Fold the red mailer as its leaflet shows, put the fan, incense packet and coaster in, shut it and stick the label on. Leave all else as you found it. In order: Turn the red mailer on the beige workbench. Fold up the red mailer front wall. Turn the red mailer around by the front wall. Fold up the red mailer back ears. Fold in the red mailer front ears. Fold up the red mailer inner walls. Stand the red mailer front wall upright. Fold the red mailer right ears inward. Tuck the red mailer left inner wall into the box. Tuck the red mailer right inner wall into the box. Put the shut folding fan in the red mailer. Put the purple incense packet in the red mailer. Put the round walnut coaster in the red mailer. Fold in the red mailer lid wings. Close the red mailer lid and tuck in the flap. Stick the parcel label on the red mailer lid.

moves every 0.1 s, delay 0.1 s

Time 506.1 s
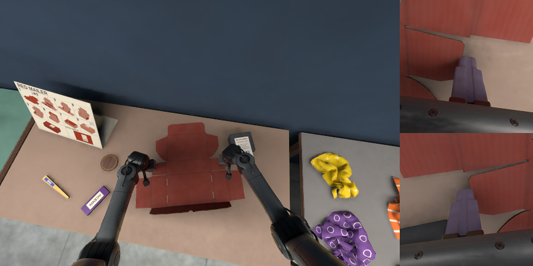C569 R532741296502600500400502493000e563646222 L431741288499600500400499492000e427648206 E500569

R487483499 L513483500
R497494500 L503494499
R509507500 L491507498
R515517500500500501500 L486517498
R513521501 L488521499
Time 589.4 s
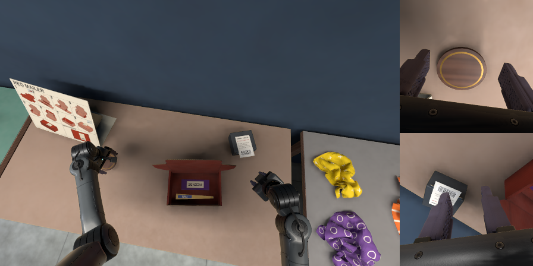C569 R557692270496593536429522433040e553638161 L382726294500600500464500407094e424647217 E500569

Re500504500 L500504500
R500500500
hold
hold
hold
L498510500
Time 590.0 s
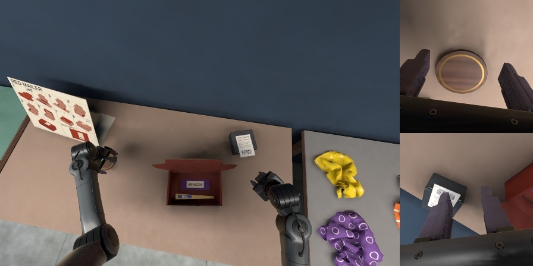C569 R557692270496593536429522433040e553638161 L382726294500600500464500407094e424647217 E500569

L497520500
L497523501
L496522502
L495515502
L494508502
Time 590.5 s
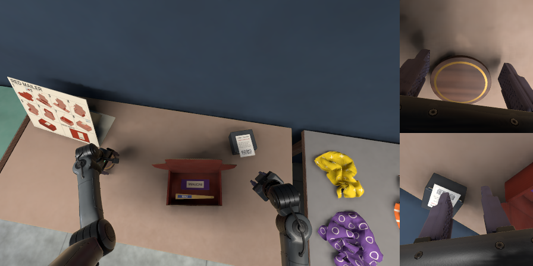C569 R557692270496593536429522433040e553638161 L380736294500600500464500407094e420645222 E500569

L493504503
L492502503
hold
hold
hold
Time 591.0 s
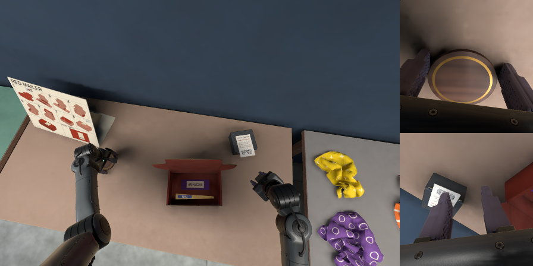C569 R557692270496593536429522433040e553638161 L377738295500600501464500407094e418644224 E500569

L500500500
L499500500500500500490
hold
hold
hold
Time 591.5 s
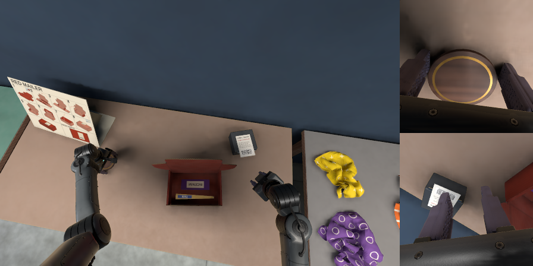C569 R557692270496593536429522433040e553638161 L377738295500600501464500407094e418644224 E500569

hold
hold
L500498500
L500490500500500500493
L500482500500500500504
